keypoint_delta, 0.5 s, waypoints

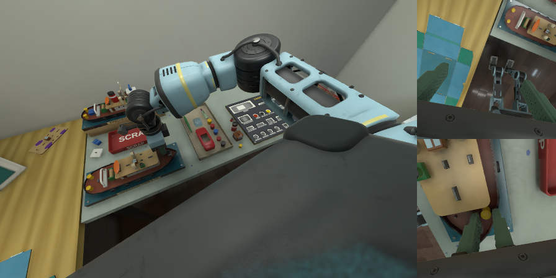R -180 463 284, 1 100 -2, -41 2 91, 19. L -407 114 14, 0 100 0, 84 0 54, 110. Base. Head -32 54. Camera 517, 0 81 58, 100 0 0

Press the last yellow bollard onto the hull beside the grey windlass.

R520459503503500495499501505 L500501500 B500500500
